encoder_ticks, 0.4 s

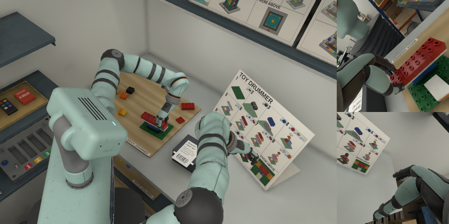R joints 135 27 -101 91 -107 78 -111, 461 86 326, 0 0 -100, 100 0 0, 81, tips 13 -10 103, 18 89 104, 3 90 105. L joints 17 97 -39 97 -87 104 16, 269 469 80, 0 0 -100, 64 77 0, 26, tips 13 -20 104, 19 -58 105, 4 -58 105. Torso joints 300. Base. Camera 194 -455 1140, 7 68 -73, 100 -9 1
3583,2358,896,3089,825,2941,790,81,13,-10,103,18,89,104,3,90,105,2241,3154,1610,3149,1056,3229,2234,26,13,-20,104,19,-58,105,4,-58,105,300,0,0,2048

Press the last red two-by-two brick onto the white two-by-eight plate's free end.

3583,2354,896,3083,826,2941,786,81,13,-10,103,18,89,104,3,90,105,2243,3139,1603,3136,1045,3229,2229,11,15,-42,97,18,-44,101,4,-49,102,300,0,0,2048
